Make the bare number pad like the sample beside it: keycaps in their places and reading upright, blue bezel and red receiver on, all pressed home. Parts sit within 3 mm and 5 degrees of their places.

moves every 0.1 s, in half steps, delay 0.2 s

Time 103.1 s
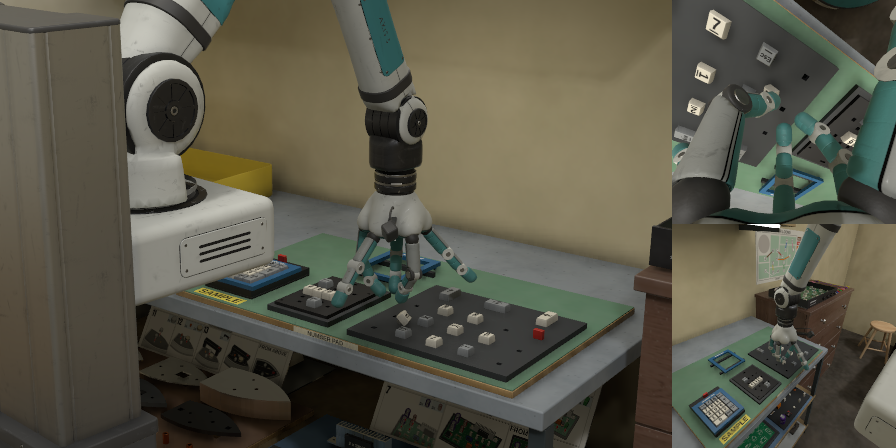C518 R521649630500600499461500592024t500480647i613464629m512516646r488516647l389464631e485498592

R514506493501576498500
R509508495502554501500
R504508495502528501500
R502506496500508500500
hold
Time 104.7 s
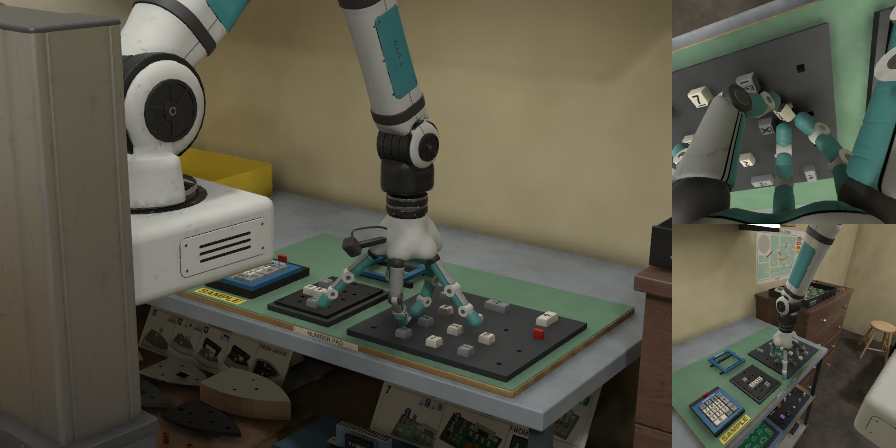C518 R525657628500600500531500595024t500480647i613464629m512516646r488516647l389464631e491504594

Rt500505500m498497501r503496500
Rt500506500m497496500r503496500
Rt500506500m496495500r503495500
Rt500500499m499499499r503495499
Rt500504497m498496497r502497498
Rt500508496i496501503m496494496r503496497l501500500
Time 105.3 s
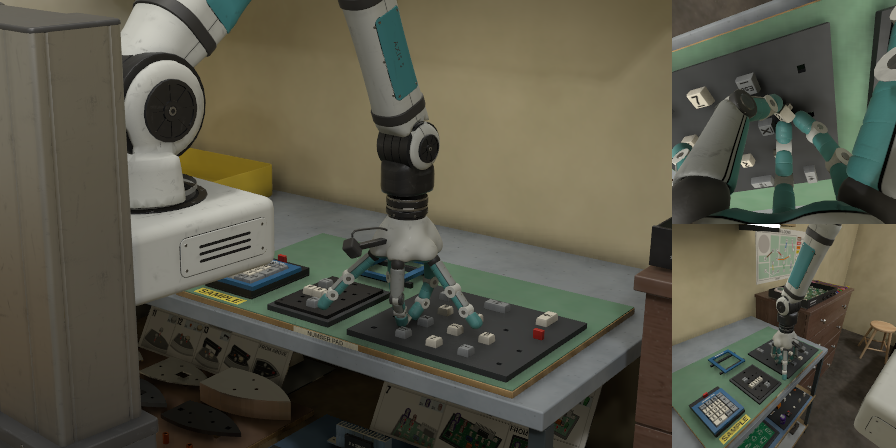C518 R525657628500600500531500595017t500484648i613464629m510514648r490513647l389464631e491504594

Rt500512494i494502505m495493495r504495495l504501503
Rt500511495i494502505m495493496r504494496l506502505
Ri494502505l505502504
Rt500509495i494502505l503501503
Ri494502504m496492496r504493496l502501501
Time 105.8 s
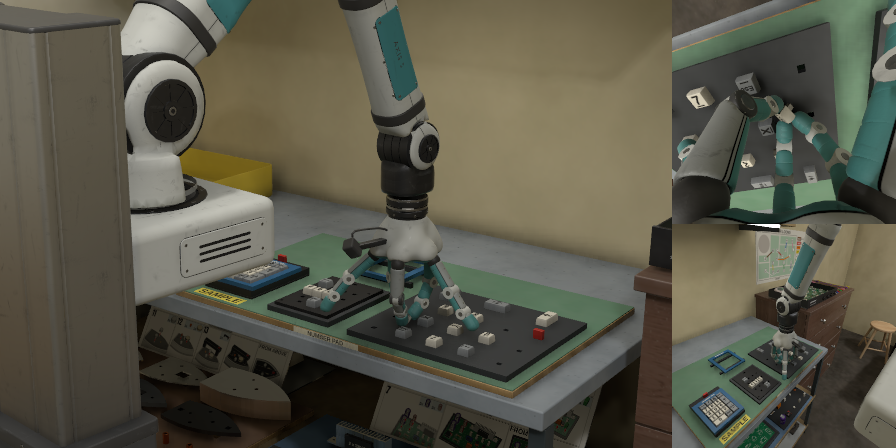C518 R525657628500600500531500595015t500485647i608465633m509514647r491513646l395466636e491505594

Ri494502504l501500500
Ri494502504l502501501
R499496497i493502504l505502503
R499492497i493502504l506502504
R499488497i493502504
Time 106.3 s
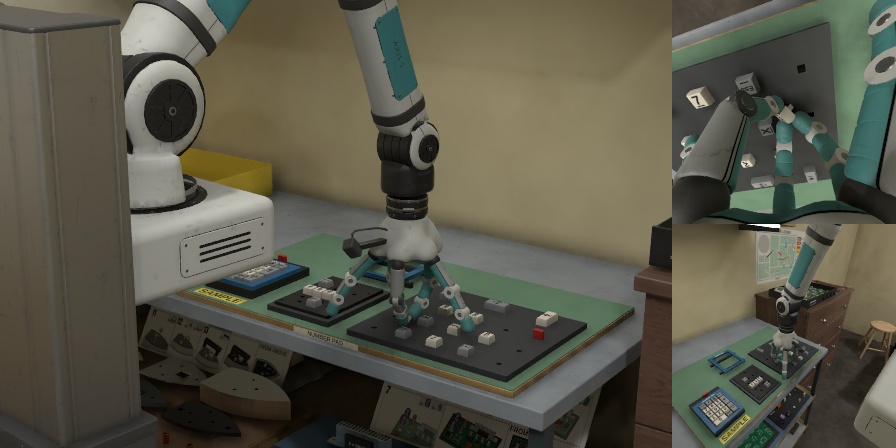C518 R525657628500600500531500595015t500485647i599468639m510514647r491513646l401468640e491505594

R501486498
R501484498i496501502
R499480497
R491476496500506500500
R483474493500514500500
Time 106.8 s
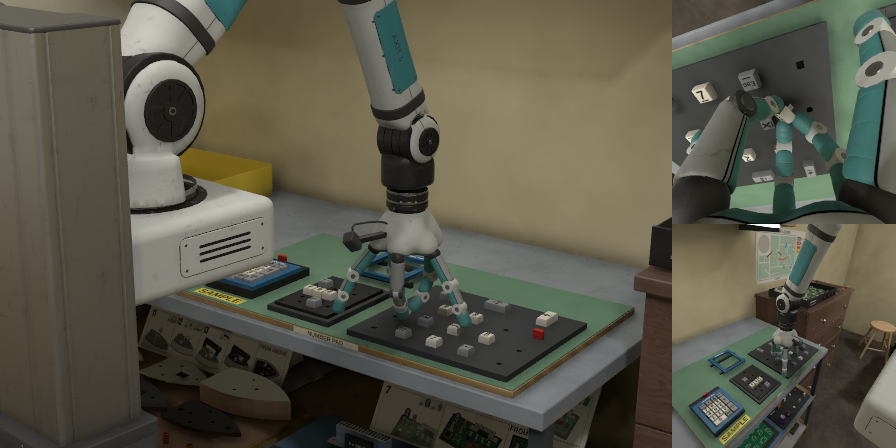C518 R525654628500600500531500595015t500485647i591470644m510514647r491513646l406470644e490503593

R476478490500522500500
R470486489500528500500
R467496491500530500500
R466504488500528500500
R472508488500524500500
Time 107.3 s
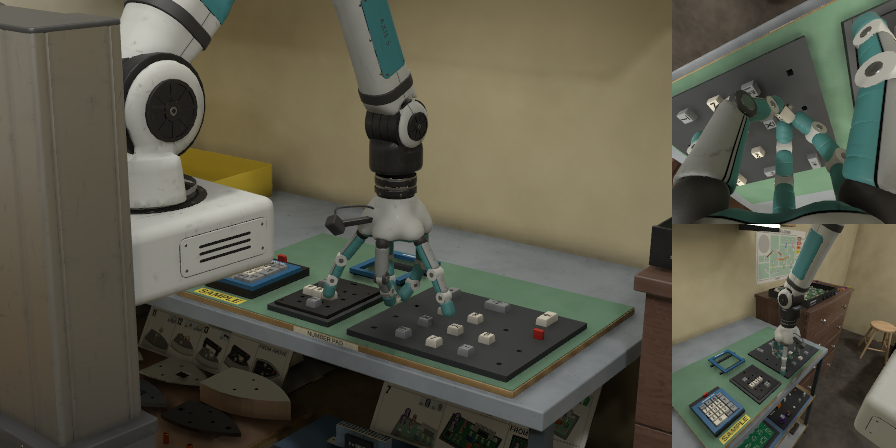C518 R520649627500600500546500589015t500485647i590471645m510514647r491513646l406470644e485498590

R482508492502518501500
R490508494
R497506497
R501502498500500500500
hold
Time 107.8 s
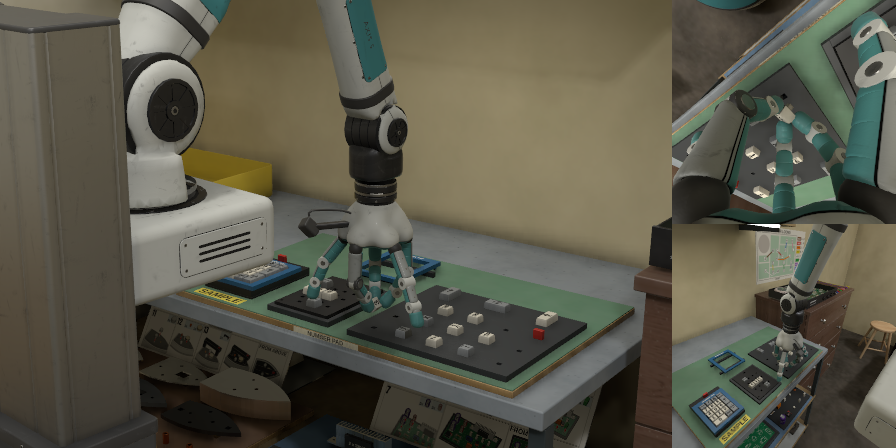C518 R514651625500600500562500579015t500485647i590471645m510514647r491513646l406470644e484497591

hold
R506506492
R512514488
R510518491m497491496r503492496
R502518494
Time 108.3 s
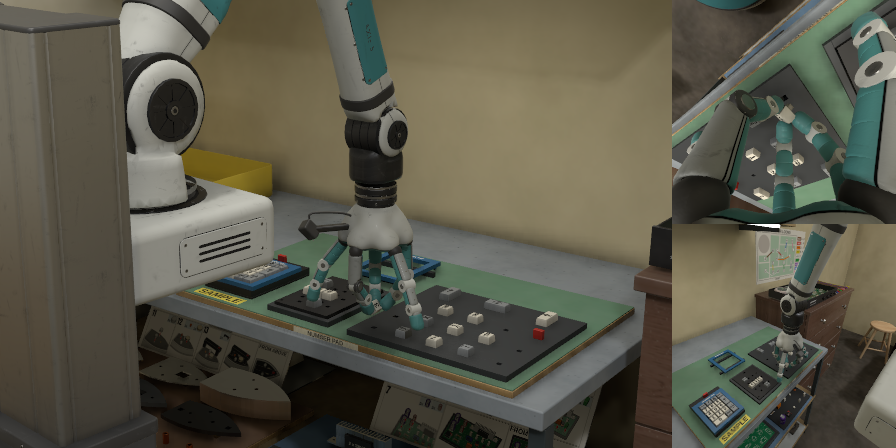C518 R514652625500600500562500579015t500485647i590471645m510514647r491513646l406470644e484498592

R499514497
R499510497
R501504498
R501500498
hold
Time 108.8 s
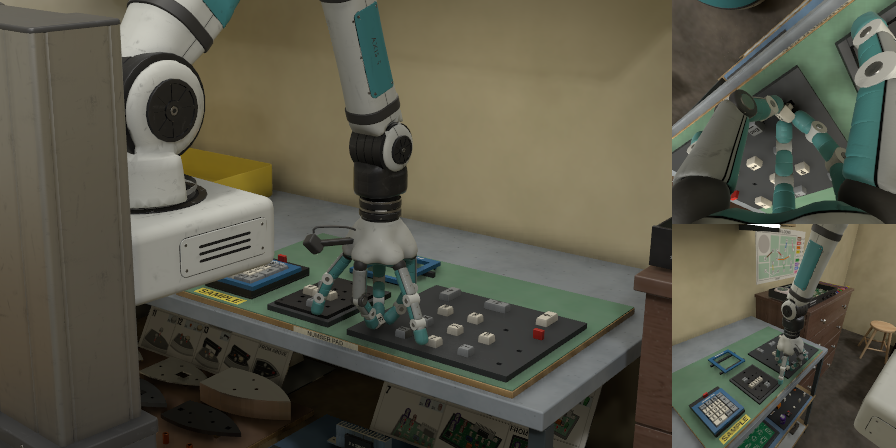C518 R515657624500600500562500579015t500485647i590471645m510513647r491512646l406470644e487501593

hold
Rt500505497m498496498r501496498
Rt500501500m500499500r500499500
Rt500499500m500501500r500501500
Rm501501500r499501500
Rt500500499
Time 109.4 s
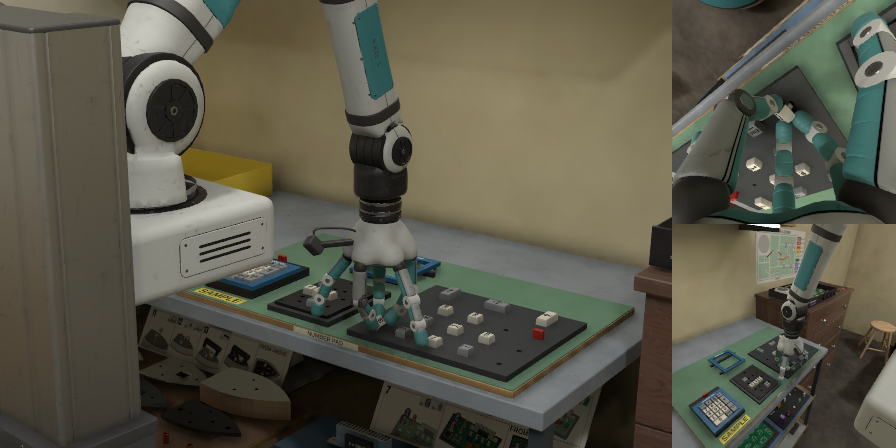C518 R515657624500600500562500579016t500484647i590471645m510514647r491512647l406470644e488501594

Rt500499500m501501500r499501500
Rt500497500m502503500r498503500
Rm502502500r498502500
Ri508498496m501501500l494498496
Ri515495491r499501500l490496493
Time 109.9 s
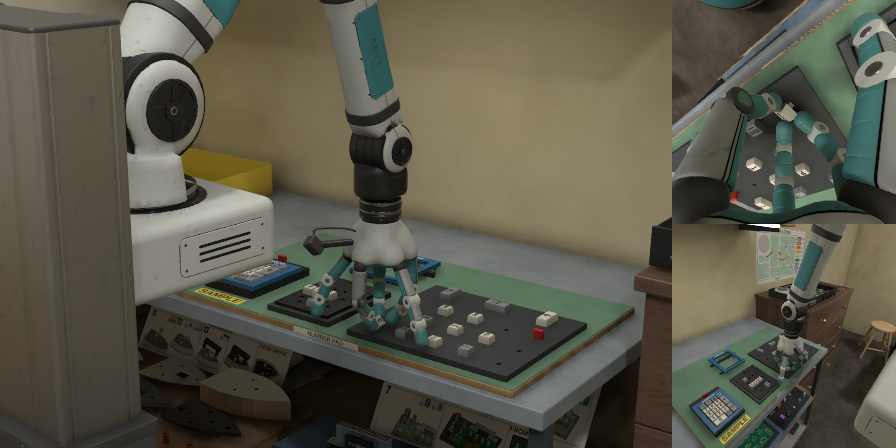C518 R515657624500600500562500579021t500481647i590471645m512516647r490515647l406470644e487501594

R499496497t500500499i516495490m499500499l489496492
R499490497i515495490l489496492
R501484498l490497492
R501476498i507498495l492498493
R498472499l496499496
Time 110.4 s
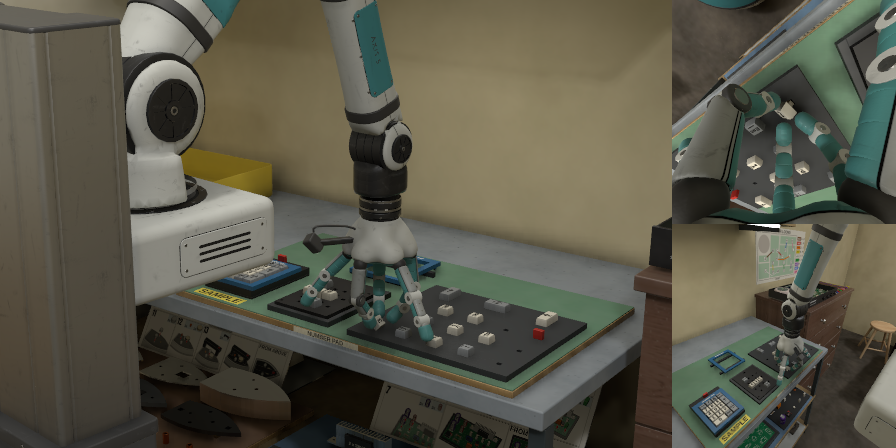C518 R515656624500600500562500579023t500480646i608465634m512516646r488516647l393465635e487500593

R496472500l496499496
R496476500i501500499l496499496
R495480502i502499498
R495486502
hold
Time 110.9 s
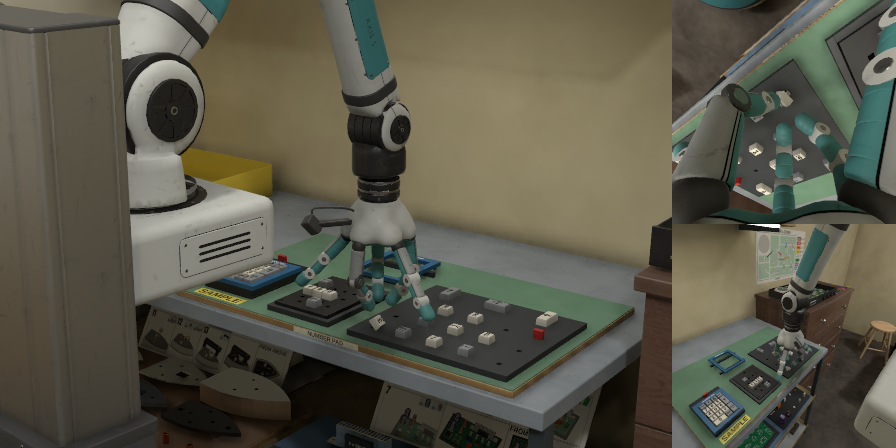C518 R515649624500600500562500579024t500480646i611464631m512516646r488516647l391465632e483496590

hold
hold
R502508494
R505518493
R504526495
R501528498
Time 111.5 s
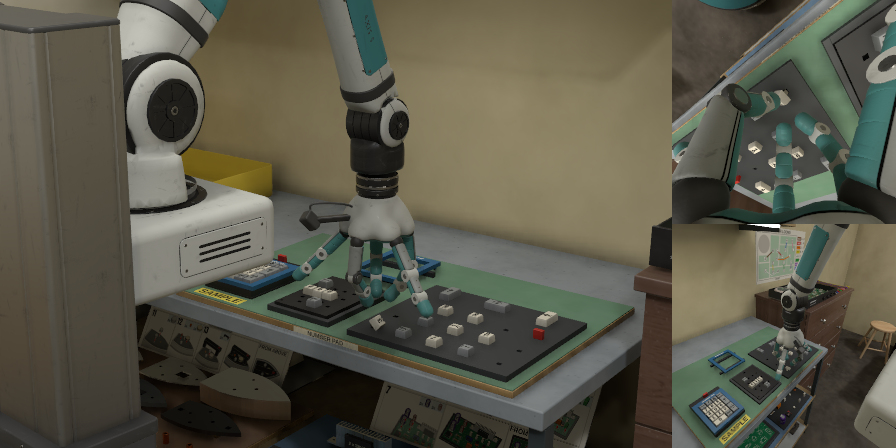C518 R514649624500600500562500579024t500480646i613463629m512516646r488516647l391465632e483496590

R499526497
R497522497
R499516497
R501510498
R503502499
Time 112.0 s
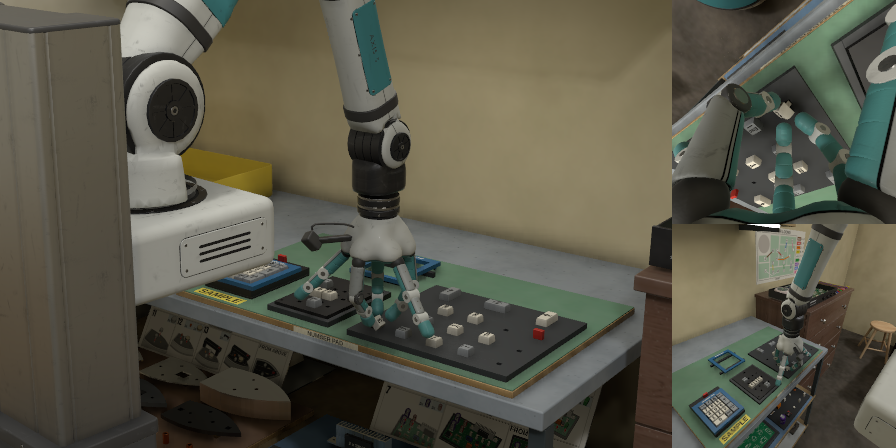C518 R515656624500600500562500579024t500480646i613463629m512516646r488516647l391465632e487500593

R502498501
R502498501
hold
hold
R502498501
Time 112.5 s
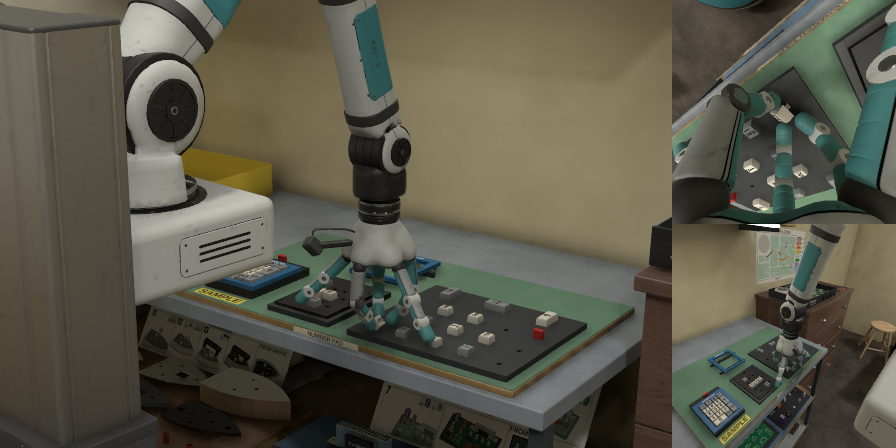C518 R515658625500600500562500579024t500480646i613463629m512516646r488516647l391465632e487502594

hold
hold
hold
hold
R498500495
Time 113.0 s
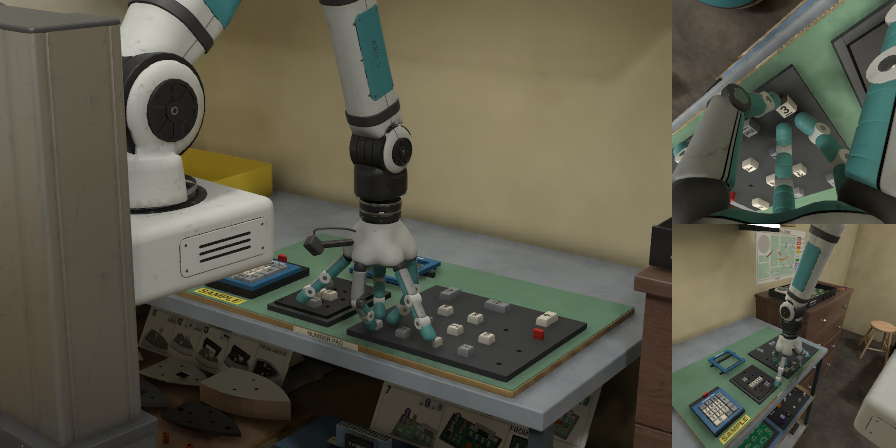C518 R515658625500600500562500579024t500480646i613463629m512516646r488516647l391465632e488502594

hold
R498498495
hold
hold
hold
R501494498500502500500
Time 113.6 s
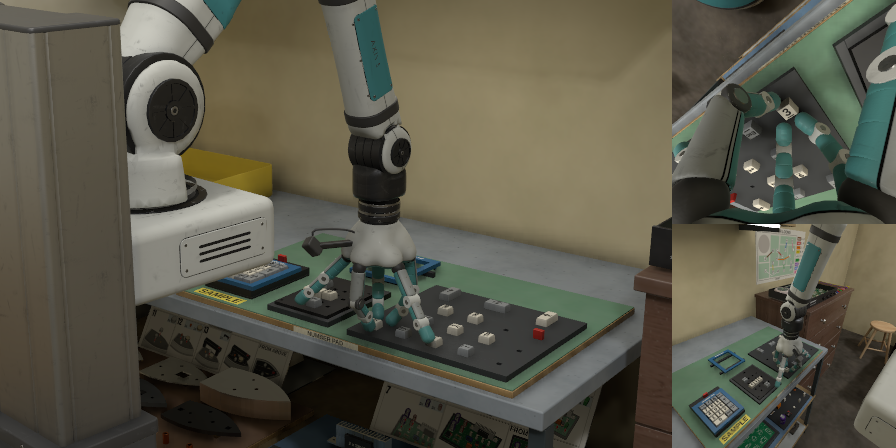C518 R515658624500600500562500579024t500480646i613463629m512516646r488516647l391465632e488502594

R501488498
R501480498
R501472498
R499468497
R499470497
R499476497
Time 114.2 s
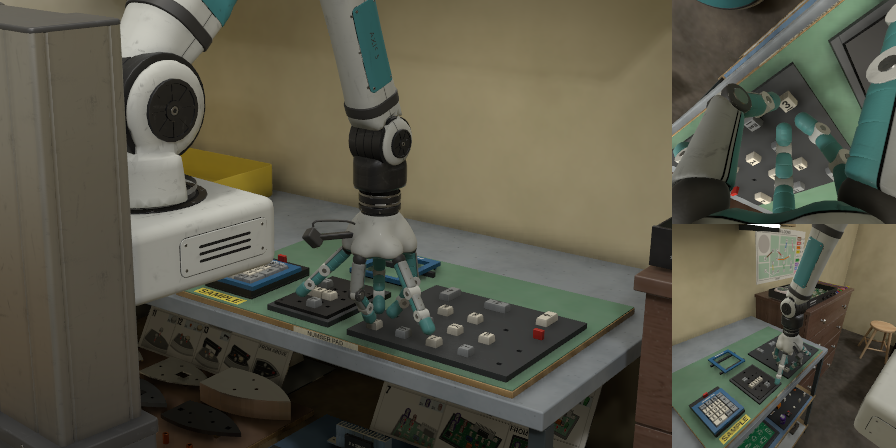C518 R515654625500600500562500578024t500480646i613463629m512516646r488516647l391465632e486499592

R501480498
hold
hold
hold
Rt500496502m502503502r498503502
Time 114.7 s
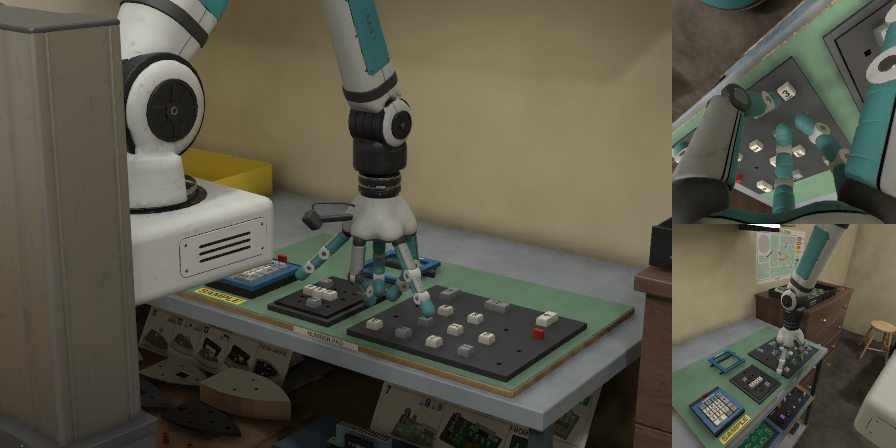C518 R515648624500600500562500578024t500480646i613463629m512516646r488516647l391465632e483496589

Rt500480506m512516506r488517506
R499498497t500458506m527536506r473537506
Rt500444501m535548500r467545502
Rt500450495m531542495r469542495
Rt500469493r481526492
